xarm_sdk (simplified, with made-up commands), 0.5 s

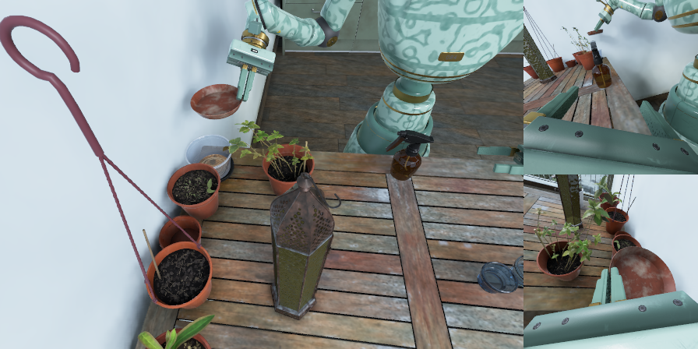R 334 -536 229, 80 -16 -58, 11 -91 40, 4. L 364 111 74, -12 -98 -15, -89 18 -43, 110. Camera 919 -392 676, -60 -12 -79, -12 99 -6
right.set_servo_cartesian([334.0, -535.8, 228.7, 145.5, -45.2, 32.9])
right.set_gripper_position(31)
left.set_servo_cartesian([363.7, 110.7, 73.7, -108.7, -63.0, -170.4])
left.set_gripper_position(850)

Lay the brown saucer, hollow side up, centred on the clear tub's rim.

right.set_servo_cartesian([331.4, -541.5, 139.6, 147.4, -44.5, 29.1])
left.set_servo_cartesian([363.8, 110.6, 73.6, -108.6, -63.0, -170.5])
